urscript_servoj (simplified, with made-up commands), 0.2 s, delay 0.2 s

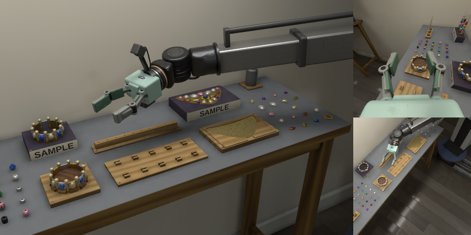R joints 10 84 182 182 82 -41 92, 1049 -22 1025, 84 52 -18, 52 -85 0, 60. Torso joints 662. Base. Camera 1119 754 1447, -24 -83 -50, -96 28 0
servoj([0.1711, 1.4656, 0.182, 0.182, 1.4230, -0.7175, 1.6127])
rq_move(96)
set_torso([0.662])
set_base([0.000, 0.000, 0.0000])

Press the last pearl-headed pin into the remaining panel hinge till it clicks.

servoj([0.1724, 1.4688, 0.179, 0.179, 1.4226, -0.7200, 1.6150])
set_base([0.000, 0.000, 0.0006])
